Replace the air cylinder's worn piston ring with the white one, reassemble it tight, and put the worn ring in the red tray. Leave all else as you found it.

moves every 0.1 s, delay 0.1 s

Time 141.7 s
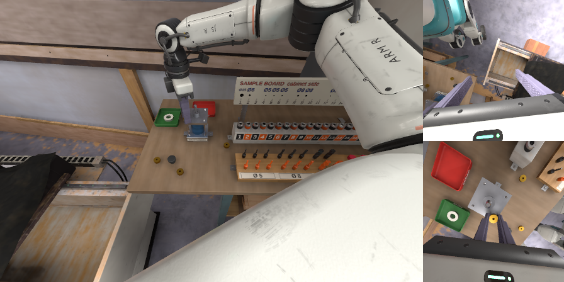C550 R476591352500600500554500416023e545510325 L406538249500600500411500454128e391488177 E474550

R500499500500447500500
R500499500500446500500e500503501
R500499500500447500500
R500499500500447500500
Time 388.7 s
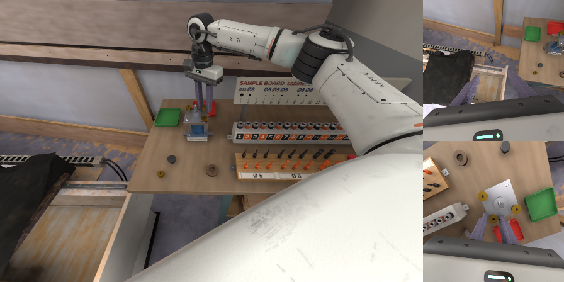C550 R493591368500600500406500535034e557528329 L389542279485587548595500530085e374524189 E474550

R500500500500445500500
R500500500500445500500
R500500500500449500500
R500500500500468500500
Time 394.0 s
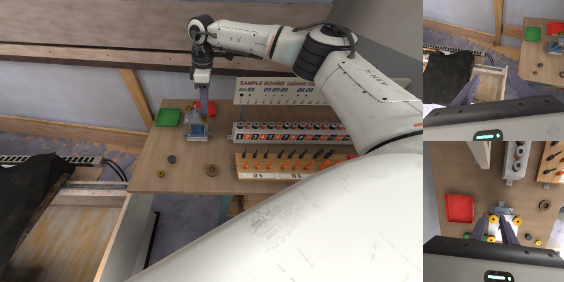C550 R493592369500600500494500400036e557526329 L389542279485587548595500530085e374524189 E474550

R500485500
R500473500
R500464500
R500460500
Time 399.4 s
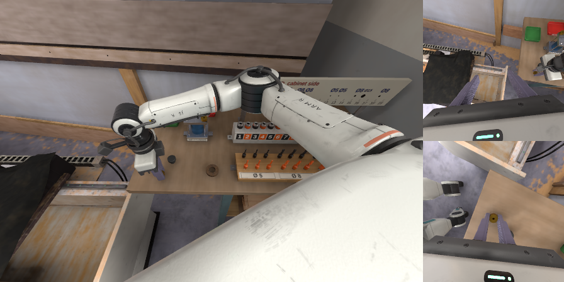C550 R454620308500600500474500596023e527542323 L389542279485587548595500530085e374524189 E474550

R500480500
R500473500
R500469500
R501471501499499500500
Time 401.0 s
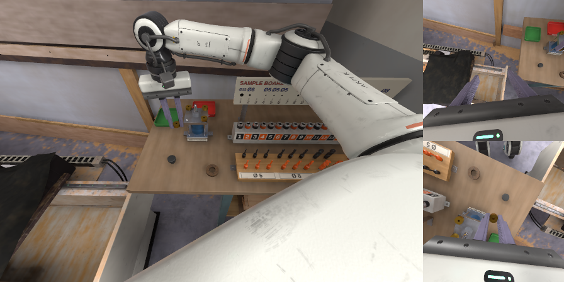C550 R471584342500600499409499459023e545526328 L389542279485587548595500530085e374524189 E474550

R512494524501465500500
R508504515501478499500
R504510507501489499500
R501512502
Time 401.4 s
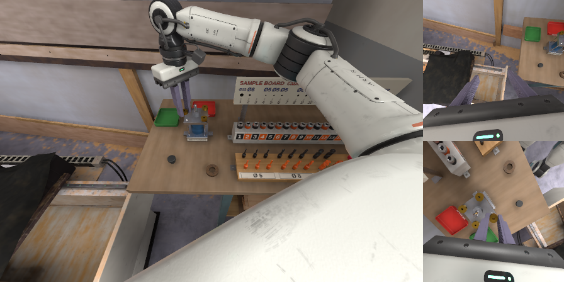C550 R476583352500600499436500423023e546527328 L389542279485587548595500530085e374524189 E474550

R500508500
hold
hold
R499504499
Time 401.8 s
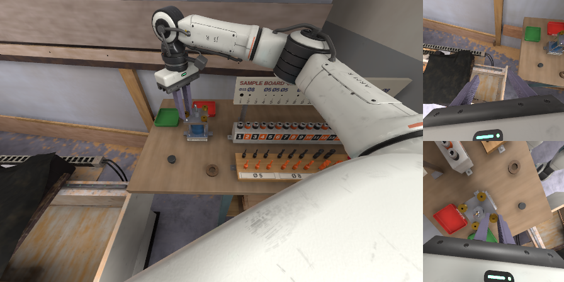C550 R476586352500600500437500422023e547528328 L389542279485587548595500530085e374524189 E474550

R499508499
R500508500500499501500
R500506500
R500505500500500500500
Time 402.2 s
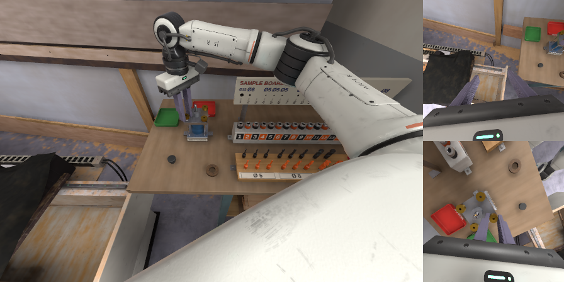C550 R476589352499600500438500422023e548529329 L389542279485587548595500530085e374524189 E474550

R500505500
hold
hold
R500502500500523500500
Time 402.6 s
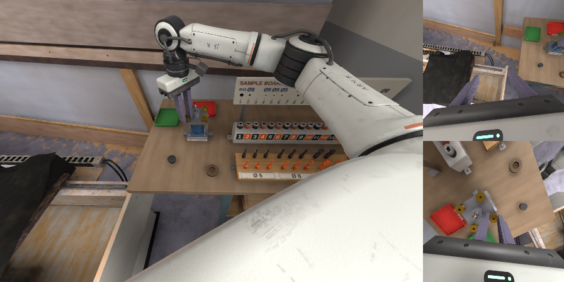C550 R476590352500600500438500422023e547530329 L389542279485587548595500530085e374524189 E474550

R500502500500546500500
R500502500500555500500e500498500
R500502499500556500500
R500502499500556500500
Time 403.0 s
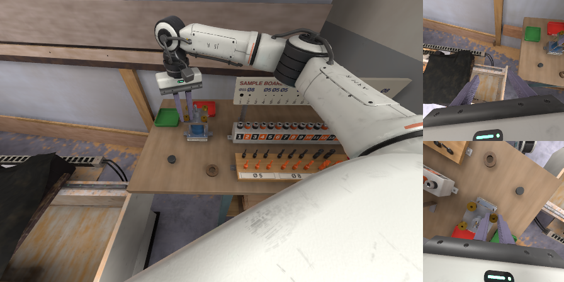C550 R476590352500600500401500486023e547529329 L389543279485587548595500530085e374525189 E474550

R499502499499556500500
R499502499499556501500
R499502499500556501500
R499502499500555500500
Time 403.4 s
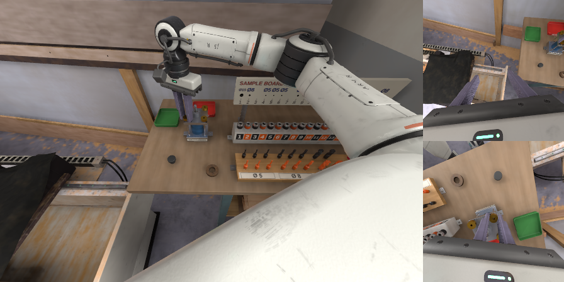C550 R476590352500600500423500564023e547529329 L389543279485587548595500530085e374524189 E474550

R499502499500555500500
R499502500500556500500
R499502500500556501500e502498500
R499502500500556501500
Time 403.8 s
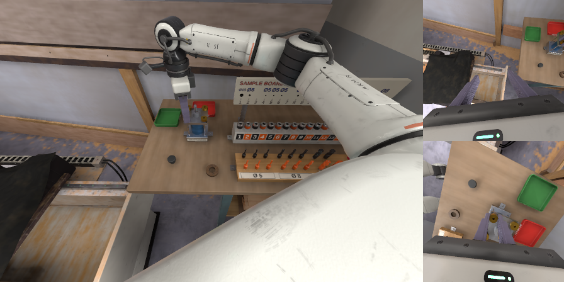C550 R476590352500600500495500600023e547529329 L389543279485587548595500530085e374525189 E474550

R499502500500556500500
R499502500500556500500
R499502500500556500500
R499502500500556500500
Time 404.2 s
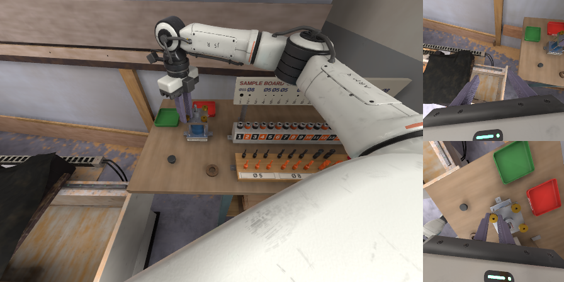C550 R476590352500600500571500570023e547528329 L389542279485587548595500530085e374524189 E474550

R499502500500556500500
R499502500500556500500
R499502500500556500500
R499502501500556500500e502496499
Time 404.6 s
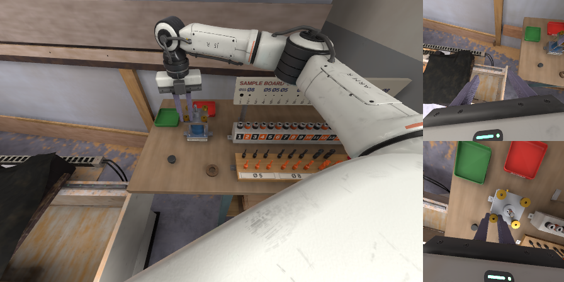C550 R476590352500600500600500494023e547528329 L389542279485587548595500530085e374524189 E474550

R499502501500556500500
R499502501500556500500
R500502500500556500500
R500502500500556500500
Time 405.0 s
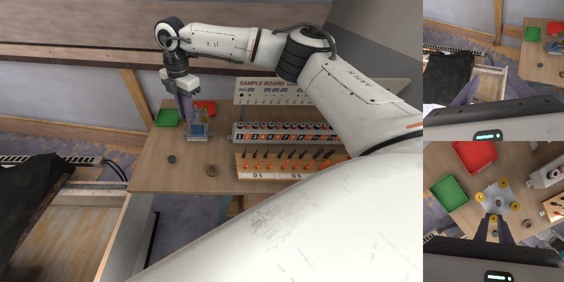C550 R476590352500600500563500422023e547527328 L389543279485587548595500530085e374524189 E474550

R500502500500552500500
R500502500500532500500
R500502500500512500500
hold
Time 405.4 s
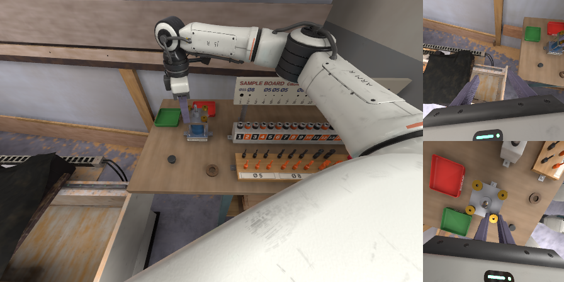C550 R476590352500600500518500402023e547527328 L389543279485587548595500530085e374524189 E474550

hold
R500502500500500500511
hold
hold
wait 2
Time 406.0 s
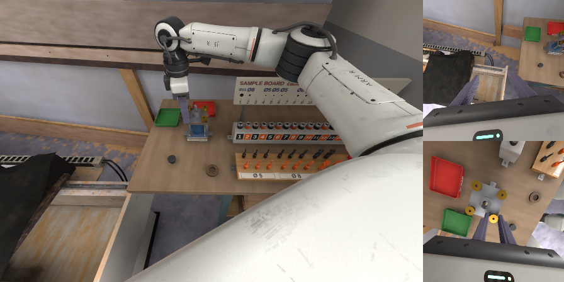C550 R476591352500600500518500402034e547527328 L389543279485587548595500530085e374524189 E474550

hold
R500500500500496500500
R500500500500477500500
R500500500500456500500
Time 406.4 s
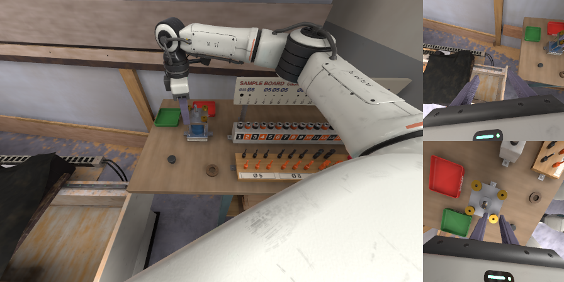C550 R476591352500600500525500403034e547527328 L389543279485587548595500530085e374524189 E474550

R500500500500447500500
R500500500500445500500
R500500500500444500500
R500499500500445500500
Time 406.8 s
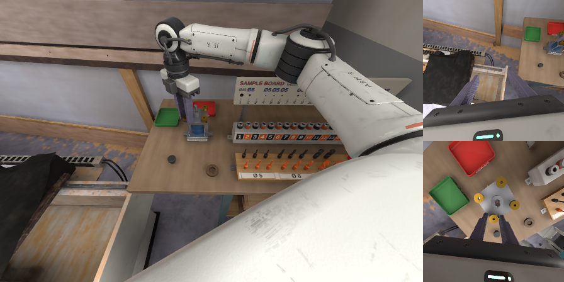C550 R476591352500600500586500450034e547528328 L389543279485587548595500530085e374524189 E474550

R500499500500445500500
R500500500500445500500
R500500500500445500500
R500500500500445501500
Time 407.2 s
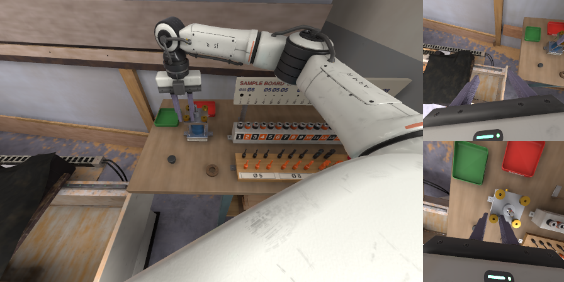C550 R476591352500600500595500530034e547528328 L389543279485587548595500530085e374524189 E474550

R500500500500445501500
R500500500500445500500
R500500500500444500500
R500500500500444500500
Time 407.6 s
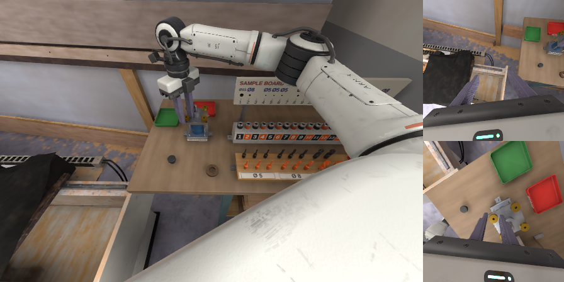C550 R476590352500600500542500591034e547529329 L389543279485587548595500530085e374524189 E474550

R500500500500445500500
R499500500500445500500
R500500500500445500500
R500500500500445500500
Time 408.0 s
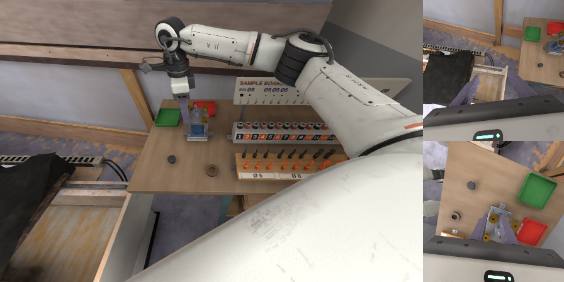C550 R476590352500600500460500592034e547529329 L389543279485587548595500530085e374524189 E474550

R500500500500445500500
R500500500500445500500
R500499500500445500500
R501499500500445500500
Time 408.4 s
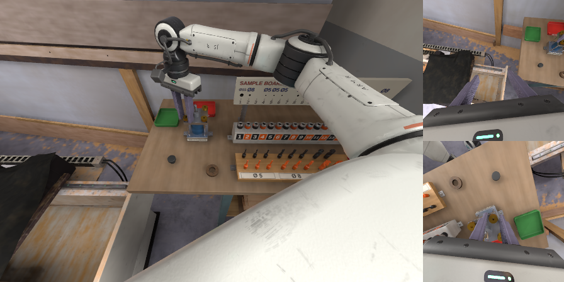C550 R476590352500600500405500532034e547530329 L389543279485587548595500530085e374524189 E474550

R500500500500445500500
R500500500500445500500
R500500500500445500500
R500500500501448500500
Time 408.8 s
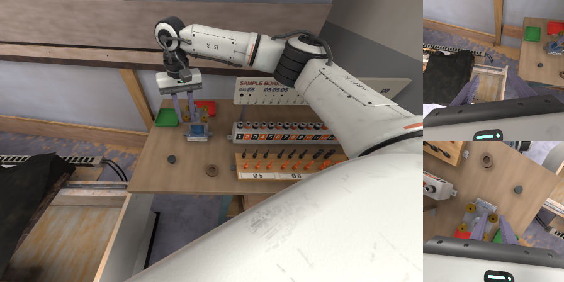C550 R476590351500600499412500452034e547530329 L389543279485587548595500530085e374524189 E474550

R500500500501468500500
R500500500500489500500
hold
hold
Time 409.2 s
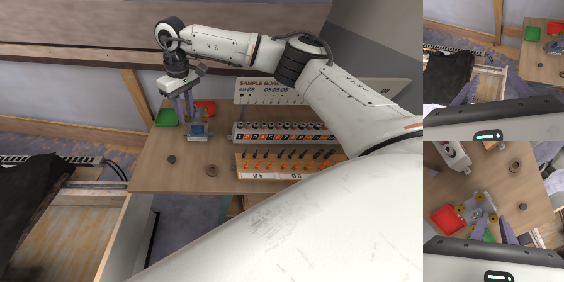C550 R476590352500600500438500422034e547530329 L389543279485587548595500530085e374524189 E474550

R500500500500500500466
hold
hold
hold
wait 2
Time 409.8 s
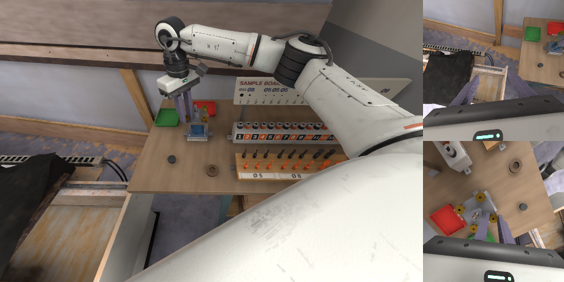C550 R476590352500600500438500422023e547530329 L389543279485587548595500530085e374524189 E474550

R499500500500504500500
R499500500500523500500e501496499
R499500500500544500500 Le500500500
R500500500500554500500
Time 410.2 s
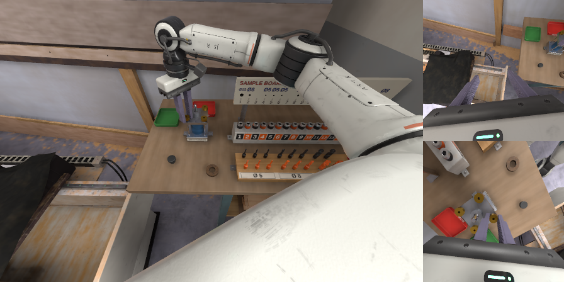C550 R476589352500600500421500439023e547528328 L389542279485587548595500530085e374524189 E474550

R500500500500555501500
R499500500500555500500
R499500500500555500500
R499500500500555501500
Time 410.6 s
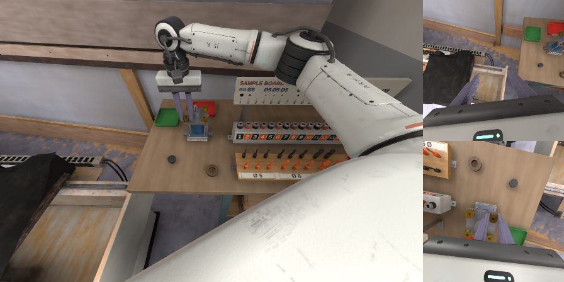C550 R476590352500600500402500517023e547528328 L389542279485587548595500530085e374524189 E474550

R499500500500555501500
R499501500500555500500
R499501500500555500500
R499501500500555501500
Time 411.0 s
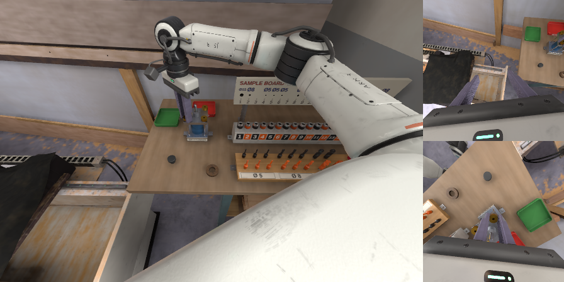C550 R476590352500600500446500584023e547528329 L389542279485587548595500530085e374524189 E474550

R499501500500556501500
R499501500500556500500
R499501500500555500500
R499501500500555500500
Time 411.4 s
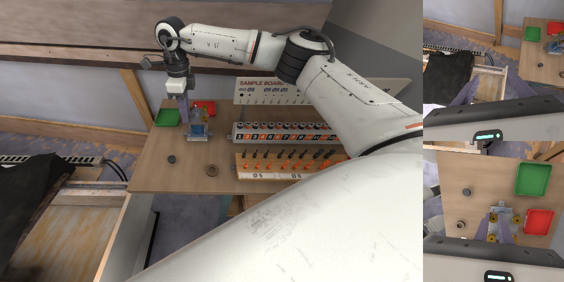C550 R476590352500600500527500596023e547528329 L389542279485587548595500530085e374524189 E474550

R499501500500555500500
R499501500500555500500
R499501500500555500500
R499501500500555500500
